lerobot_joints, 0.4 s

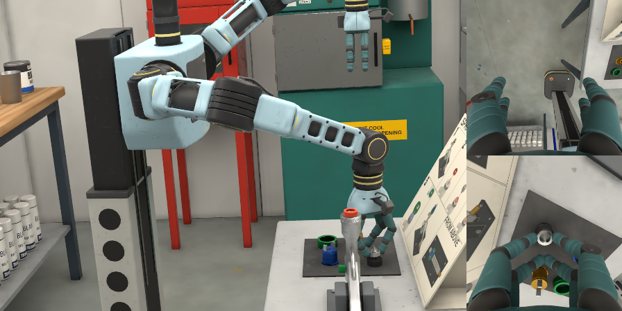R joints 97 46 -120 85 -82 65 7, 522 -272 38, 0 0 -100, -87 -50 0, 19, tips 19 -16 131, 19 19 131, -19 6 126, -19 -6 126. L joints 132 41 -115 85 -60 97 -50, 496 223 344, 0 0 -100, 0 -100 0, 112, tips 19 66 131, 19 -66 131, -19 -66 131, -19 66 131. Torso joints 685. Base. Camera 552 -1808 693, -19 94 -28, 98 17 -7
{"right_j1.pos": 96.8, "right_j2.pos": 45.6, "right_j3.pos": -120.3, "right_j4.pos": 85.1, "right_j5.pos": -82.5, "right_j6.pos": 65.1, "right_j7.pos": 6.8, "right_grip.pos": 17, "right_thumb_x.pos": 18.7, "right_thumb_y.pos": -16.4, "right_thumb_z.pos": 130.6, "right_index_x.pos": 18.6, "right_index_y.pos": 18.7, "right_index_z.pos": 130.8, "right_middle_x.pos": -18.6, "right_middle_y.pos": 5.8, "right_middle_z.pos": 126.5, "right_ring_x.pos": -18.6, "right_ring_y.pos": -6.2, "right_ring_z.pos": 126.3, "left_j1.pos": 131.7, "left_j2.pos": 40.8, "left_j3.pos": -114.7, "left_j4.pos": 85.3, "left_j5.pos": -60.1, "left_j6.pos": 97.1, "left_j7.pos": -50.4, "left_grip.pos": 100, "left_thumb_x.pos": 18.6, "left_thumb_y.pos": 66.1, "left_thumb_z.pos": 131.0, "left_index_x.pos": 18.6, "left_index_y.pos": -66.1, "left_index_z.pos": 131.0, "left_middle_x.pos": -18.6, "left_middle_y.pos": -66.1, "left_middle_z.pos": 131.0, "left_ring_x.pos": -18.6, "left_ring_y.pos": 66.1, "left_ring_z.pos": 131.0, "t1.pos": 685.5, "forward.pos": 0.0, "left.pos": 0.0, "turn_left.pos": 0.0}

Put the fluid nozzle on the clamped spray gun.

{"right_j1.pos": 106.3, "right_j2.pos": 50.3, "right_j3.pos": -116.1, "right_j4.pos": 89.6, "right_j5.pos": -79.3, "right_j6.pos": 76.7, "right_j7.pos": -3.1, "right_grip.pos": 4, "right_thumb_x.pos": 18.7, "right_thumb_y.pos": -4.3, "right_thumb_z.pos": 126.6, "right_index_x.pos": 18.6, "right_index_y.pos": -0.2, "right_index_z.pos": 123.9, "right_middle_x.pos": -18.6, "right_middle_y.pos": 0.9, "right_middle_z.pos": 124.8, "right_ring_x.pos": -18.6, "right_ring_y.pos": -1.3, "right_ring_z.pos": 124.7, "left_j1.pos": 131.7, "left_j2.pos": 40.8, "left_j3.pos": -114.7, "left_j4.pos": 85.3, "left_j5.pos": -60.1, "left_j6.pos": 97.1, "left_j7.pos": -50.4, "left_grip.pos": 100, "left_thumb_x.pos": 18.6, "left_thumb_y.pos": 66.1, "left_thumb_z.pos": 131.0, "left_index_x.pos": 18.6, "left_index_y.pos": -66.1, "left_index_z.pos": 131.0, "left_middle_x.pos": -18.6, "left_middle_y.pos": -66.1, "left_middle_z.pos": 131.0, "left_ring_x.pos": -18.6, "left_ring_y.pos": 66.1, "left_ring_z.pos": 131.0, "t1.pos": 685.5, "forward.pos": 0.0, "left.pos": 0.0, "turn_left.pos": 0.0}
